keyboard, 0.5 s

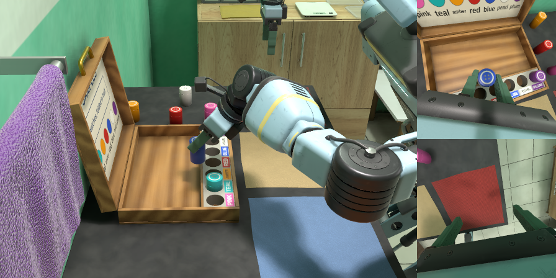R 179 507 1364, 0 100 0, -2 0 100, 110. L -22 569 908, -55 79 27, 43 0 90, 35. Base. Camera 680, 0 53 85, 100 0 0

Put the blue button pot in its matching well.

L> d29 f7 w62 e2 x6
